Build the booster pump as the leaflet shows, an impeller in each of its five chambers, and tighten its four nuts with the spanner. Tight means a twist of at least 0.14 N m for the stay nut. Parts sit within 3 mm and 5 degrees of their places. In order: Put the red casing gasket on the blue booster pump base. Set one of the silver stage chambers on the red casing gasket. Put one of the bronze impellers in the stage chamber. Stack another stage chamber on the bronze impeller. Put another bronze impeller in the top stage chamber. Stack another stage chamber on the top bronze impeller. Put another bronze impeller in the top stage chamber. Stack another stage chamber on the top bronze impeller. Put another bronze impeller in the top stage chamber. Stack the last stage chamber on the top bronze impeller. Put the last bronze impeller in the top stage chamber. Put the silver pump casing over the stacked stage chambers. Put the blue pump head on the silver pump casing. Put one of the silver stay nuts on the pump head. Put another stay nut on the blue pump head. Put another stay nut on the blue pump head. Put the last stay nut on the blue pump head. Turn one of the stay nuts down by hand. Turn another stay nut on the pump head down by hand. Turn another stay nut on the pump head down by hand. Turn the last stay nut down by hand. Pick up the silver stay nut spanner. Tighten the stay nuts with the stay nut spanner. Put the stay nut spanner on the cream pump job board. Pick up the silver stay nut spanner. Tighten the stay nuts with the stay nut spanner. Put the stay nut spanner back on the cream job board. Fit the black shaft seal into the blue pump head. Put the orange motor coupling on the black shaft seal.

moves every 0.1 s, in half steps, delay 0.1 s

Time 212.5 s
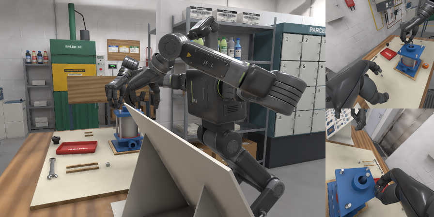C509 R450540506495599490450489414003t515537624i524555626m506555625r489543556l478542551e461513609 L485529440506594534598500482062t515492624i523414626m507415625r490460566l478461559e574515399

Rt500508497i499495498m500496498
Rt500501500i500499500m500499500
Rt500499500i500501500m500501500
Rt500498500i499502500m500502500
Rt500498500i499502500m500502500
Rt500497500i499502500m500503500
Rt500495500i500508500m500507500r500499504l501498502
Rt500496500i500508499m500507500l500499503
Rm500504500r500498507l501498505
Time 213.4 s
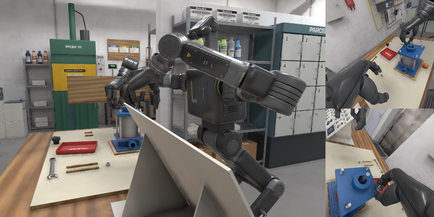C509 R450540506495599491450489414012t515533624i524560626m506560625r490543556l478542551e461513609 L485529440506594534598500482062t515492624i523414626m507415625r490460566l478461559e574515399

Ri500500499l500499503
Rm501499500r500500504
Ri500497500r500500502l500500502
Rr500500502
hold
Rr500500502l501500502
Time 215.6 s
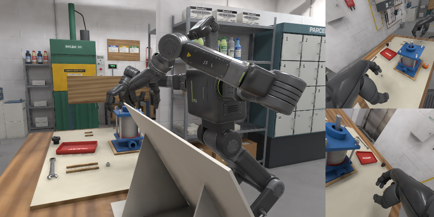C509 R439554554493600494423491437024t515527624i524566625m507566625r490541566l479539560e486519648 L485529440506594534598500482062t515492624i523414626m507415625r490460566l478461559e574514399

R478562595502520499500
R480554588502518499500
R484546580501514497500
R486532562500510500500
R491520541500506500500
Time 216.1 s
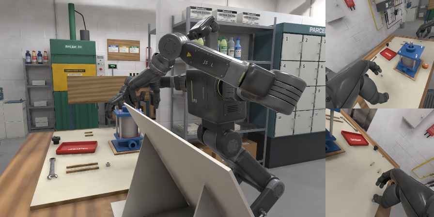C509 R434567573494600496415493448024t515527624i524566625m507566625r490541566l479539560e498519656 L485529440506594533598500482062t515492624i523414626m507415625r490460566l478461559e574514399

R495508521
R498502507
hold
hold
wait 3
R501498496
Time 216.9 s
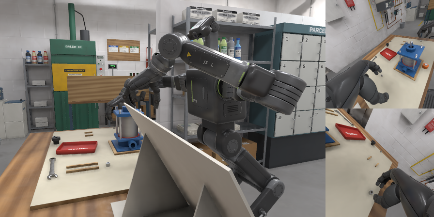C509 R433570579494600496413493450024t515527624i524566625m507566625r490541566l479539560e501519658 L485529440506594533598500482062t515492624i523414626m507415625r490460566l478461559e574514399

hold
hold
hold
R500512500500502500500
R500528500
R501542502500502500500
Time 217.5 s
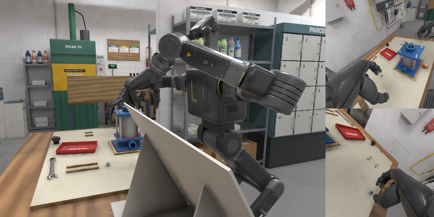C509 R433570578494600496413493451024t515527624i524566625m507566625r490541566l479539560e501519658 L485529440506594533598500482062t515492624i523414626m507415625r490460566l478461559e574514399

R501544502500502500500
R502538499
R502530499
hold
hold
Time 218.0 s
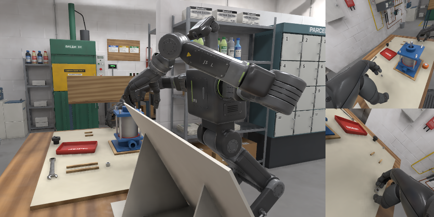C509 R433580579494600497413493452024t515527624i524566625m507566625r490541566l479539560e500521657 L485529440506594533598500482062t515492624i523414626m507415625r490460566l478461559e574514399

hold
hold
Rt500505500i500495500m500495500
hold
Ri500495500m500495500
Rt500505500i500495500m500495500
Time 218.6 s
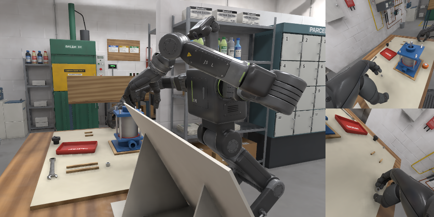C509 R433580579494600497413493452017t515530624i524562625m507562625r490541566l479539560e500521657 L485529440506594533598500482062t515492624i523414626m507415625r490460566l478461559e574514399

Rt500504500i500495500m500495500
Rt500505500i500495500m500495500
R498504501t500506500i500494500m500494500
Rt500506500i500494500m500494500
Rt501504499i499499499m499499499
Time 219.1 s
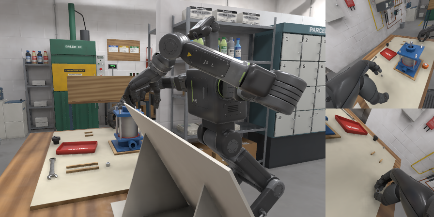C509 R433580579494600497413493452008t515532625i525555626m507555626r490541566l479539560e500521657 L485529440506594533598500482062t515492624i523414626m507415625r490460566l478461559e574514399

Rt501510497i498497498m499497498r500500499l500500499
Rt502517494i498495497m499495496r500500497l500500497
Rt502520493i498492497m500493496l501500497
Rr500500497
Ri498490497m500493497r500500497l501501497
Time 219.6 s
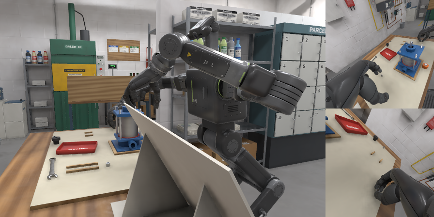C509 R433580579494600497413493452004t515536624i524555625m506554625r490541564l479539557e500521657 L485529440506594533598500482062t515492624i523414626m507415625r490460566l478461559e574514399

Ri498490496
Rr500500497
Ri497491497r500500497l500500498
R500502500
R500496500m499492496r500501497l500500498
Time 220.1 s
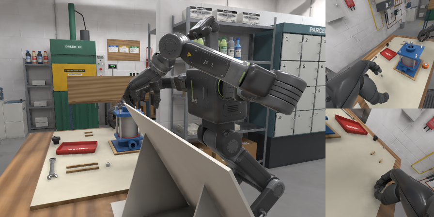C509 R433580579494600497413493452004t515536624i524555626m507554625r490540559l479540553e500521657 L485529440506594533598500482062t515492624i523414626m507415625r490460566l478461559e574514399

R500486500
R500472500
R501458497i498491496r500501498l500501499
R510444486
R519432470
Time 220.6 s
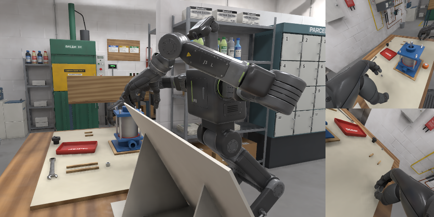C509 R433575578494600497413493452004t515536624i524555626m506554625r490542557l478540552e500520658 L485529440506594533598500482062t515492624i523414626m507415625r490460566l478461559e574514399

R529422449
R538418433
R545420423500498500500e444490462
R547426417e435486455
R550430414e427484443
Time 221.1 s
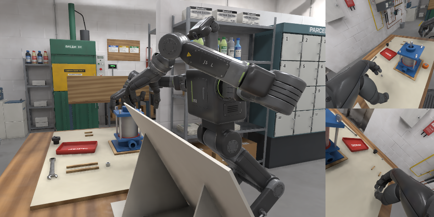C509 R441556564493600496413493452004t515536624i524555626m506554625r490542556l478541551e493519653 L485529440506594533598500482062t515492624i523414626m507415625r490460566l478461559e574515399

R551434412e423480432
R551438412e423472419
R551440412
R555444408502498499500
R556448406
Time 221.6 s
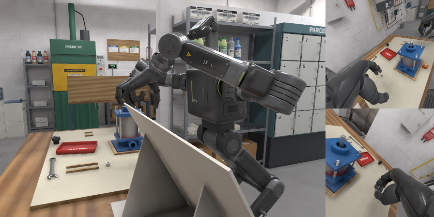C509 R454541543493600496413493451004t515536624i524555626m506554625r490542556l478541551e475513636 L485529440506594533598500482062t515492624i523414626m507415625r490460566l478461559e574514399

R556452406500498500500
R556456406e455450380
R553468411e468450386
R548480421e478460397
R536498445e485484429
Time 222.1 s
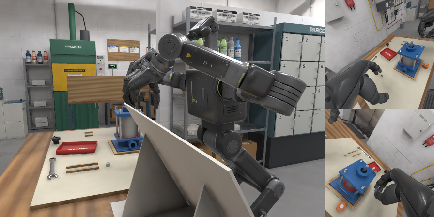C509 R467531520493600497413493450004t515536624i524555626m506554625r490542556l478541551e462502608 L485529440506594533598500482062t515492624i523414626m507415625r490460566l478461559e574515399

R522510471
R507512491
hold
R501500502
hold
